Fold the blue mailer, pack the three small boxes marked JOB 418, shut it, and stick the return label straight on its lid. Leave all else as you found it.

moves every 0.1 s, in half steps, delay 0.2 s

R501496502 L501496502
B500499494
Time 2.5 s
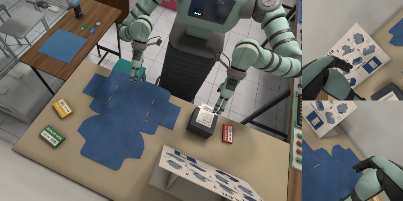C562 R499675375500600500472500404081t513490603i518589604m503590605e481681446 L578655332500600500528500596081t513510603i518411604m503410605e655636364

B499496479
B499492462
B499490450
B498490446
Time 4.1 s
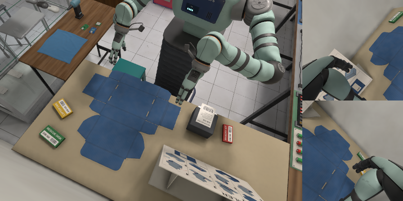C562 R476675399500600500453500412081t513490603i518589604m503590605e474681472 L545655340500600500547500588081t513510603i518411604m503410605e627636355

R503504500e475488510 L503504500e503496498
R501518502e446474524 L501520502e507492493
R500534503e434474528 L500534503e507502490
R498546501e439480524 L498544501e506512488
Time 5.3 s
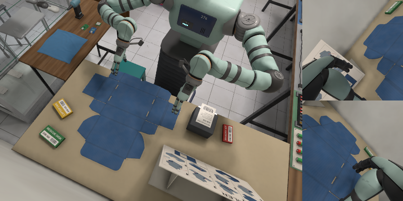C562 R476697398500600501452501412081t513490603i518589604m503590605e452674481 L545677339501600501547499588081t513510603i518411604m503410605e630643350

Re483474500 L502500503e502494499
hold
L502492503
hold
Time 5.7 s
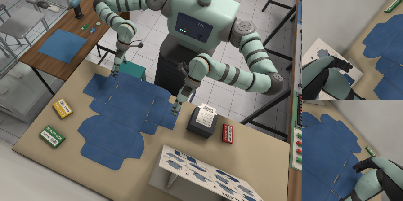C562 R476700398500600500452500412081t513490603i518589604m503590605e447669481 L545680339500600500547500588081t513510603i518411604m503410605e630644348

hold
E497498
E484490
E470481
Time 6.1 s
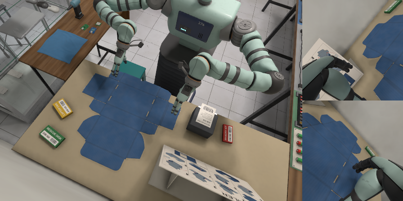C562 R476700399500600500452500412081t513490603i518589604m503590605e447669481 L545680340500600500547500588081t513510603i518411604m503410605e630643348

E467479
hold
hold
hold
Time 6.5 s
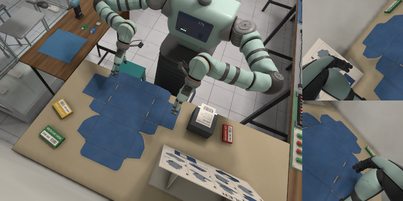C562 R476700398500600500452500412081t513490603i518589604m503590605e447669481 L545680340500600500547500588081t513510603i518411604m503410605e630643348

hold
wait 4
Li499500500m500511500
Li497500500m500533492
Li496500500m501547473
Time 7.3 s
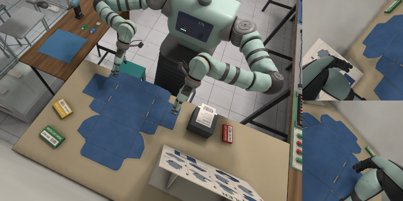C562 R476700398500600500452500412081t513490603i518589604m503590605e447669481 L545680340500600500547500588081t513510603i518411604m503410605e630643348

Li496500500m502538461
Lm502519467
hold
hold
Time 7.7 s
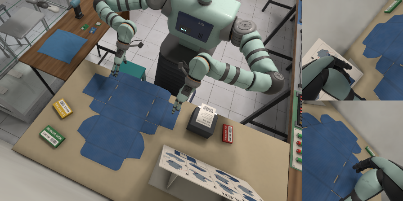C562 R476700398500600500452500412081t513490603i518589604m503590605e447669481 L545680340500600500547500588063t513510603i514411604m504458580e630643348

hold
R500500489500484500500t500504501i500496501m500496500 L481518535496506501500t500496501i500505501
R499502476500470500500t500509503i500494502 L459540570491510503500t500492500i500510497
R496504473500466500500t500501500i500497501m500498500 L450546584489512503500t500489496i500512491
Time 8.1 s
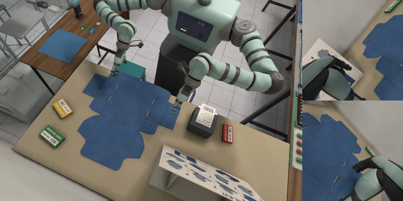C562 R476700398500600500452500412081t513490603i518589604m503590605e447669481 L545680340500600500547500588060t513510603i513412604m505464563e630643348

R495506474499466499500t500501500m500499500 L448544585489512503500t500487490i500509488
R496506473500466497500t500499500m500499500 L450544584490512504500t500489490i500505493
R498504472500466500500 L451546582490512504500t500491498i500506500m500500498
R501504472499466499500 L453546581490512504500t500500497i500501497m500500499
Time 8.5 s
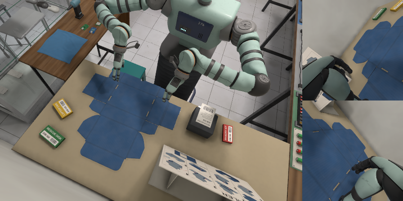C562 R476702393501600500475501403080t513493604i518585606m503586605e448672480 L534690356498600492555507583039t513498600i513427597m505464563e617647348

R499504473499466499500 L453544581490512504500t500498497i500500499
R499504473500466500500 L453544581489514503500t500490497i501509498m500500499
R499504473500466500500 L453544581489514503500t500501498i500500497m500500501
R499506473499466499500 L451546582490512504500t500500499i500499500m500500501
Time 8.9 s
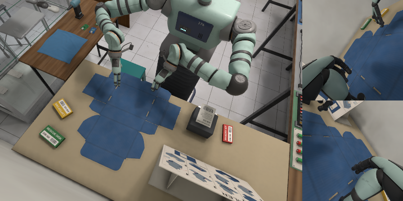C562 R475703386502600501502501400078t513494605i518585606m503586605e449676477 L523701374495599484562516577032t513491594i513430594m505464562e598654352

R498504472499466499500 L456542575491510505500t500503498i500496498
R498504472500466500500 L475524546494508503500t500502499i500498499
R501504472500466500500 Lt500502499
R501504472500466500500 L504498502501500501500
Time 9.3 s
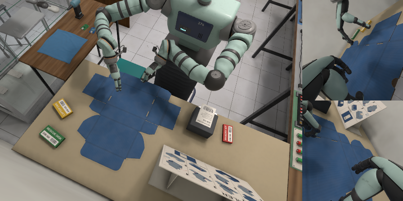C562 R474705380503600502528501404079t513494605i518585606m503586605e450678470 L512711391491597477568523570029t513489592i513432593m505464562e581662362

R501504472500466500500
R499504473500466500500
R496504473500466500500
R496504473501466499500
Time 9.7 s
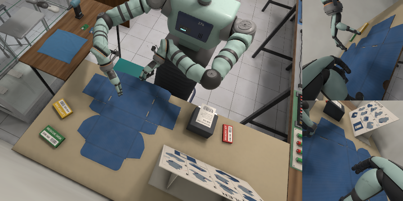C562 R473707373503600503552501415079t513494605i518585606m503586605e453679461 L511712393490597476569524569031t513491591i513431592m505464562e580663363

R501504475500468500500
R502502484500480500500
hold
hold
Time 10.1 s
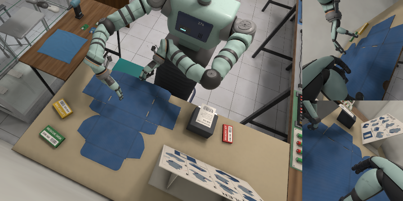C562 R472708367503600504572501431079t513494605i518585606m503586605e456679451 L511712393490597476569524569031t513491591i513431592m505464562e580663363

hold
hold
R504496502 L503496500
R506494500 L506494500
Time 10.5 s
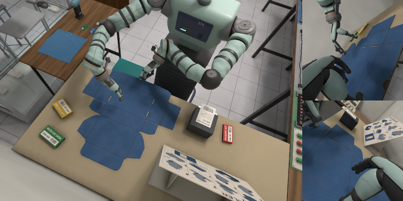C562 R472709367503600504574501433079t513494605i518585606m503586605e457679449 L511712393490597476569524569031t513491591i513431592m505464562e580663363

R504494502
hold
hold
hold
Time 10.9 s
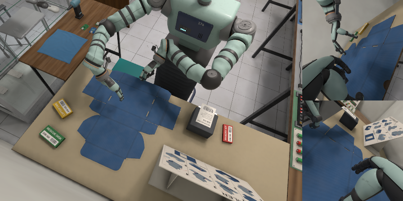C562 R472708367503600504574501433079t513494605i518585606m503586605e457678449 L511712393490597477569524569031t513491591i513431592m505464562e580663363

R511526500 L498520504
R520554501 L496542507
R521566502 L494550508
R518562502 L494546508
R513544502e518532499 L498526504
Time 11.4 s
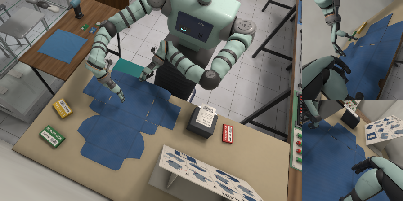C562 R474715367503600505574501433079t513494605i518585606m503586605e458682450 L510717394490597476569524569031t513491591i513431592m505464562e579666364

R506522500
R504518502
R501524501501500501500 L501498499500502500500
R501524501
